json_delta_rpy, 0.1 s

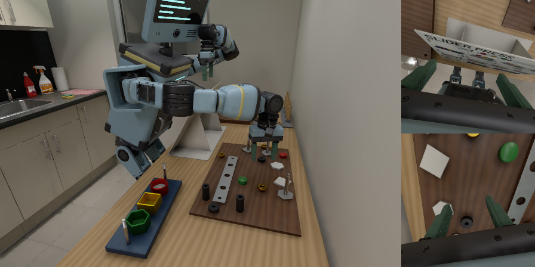R 593 -275 73, 0 -1 -100, -94 -33 1, 62. L 289 76 312, 0 0 -100, 0 -100 0, 110. Base. Camera 583 -1018 478, -28 88 -39, 96 29 -3

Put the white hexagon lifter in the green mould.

{"right": {"position": {"x": 17.5, "y": 11.8, "z": -2.5}, "rotation": {"roll": -0.6, "pitch": 0.0, "yaw": -1.3}}}
